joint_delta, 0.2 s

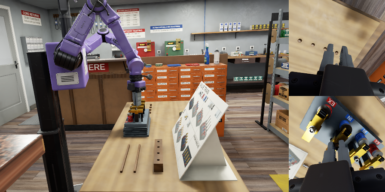R joints 153 -4 3 129 12 -28 153, 391 -226 164, 0 0 -100, -55 83 0, 10. L joints 130 43 43 119 -51 -74 -104, 434 183 196, 0 0 -100, 7 100 0, 17. Torso joints 827. Base. Camera 231 -1293 474, 18 95 -25, 98 -20 -5

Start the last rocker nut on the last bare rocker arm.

R502452487502611497589490 L499500500500499501500500 B500500500
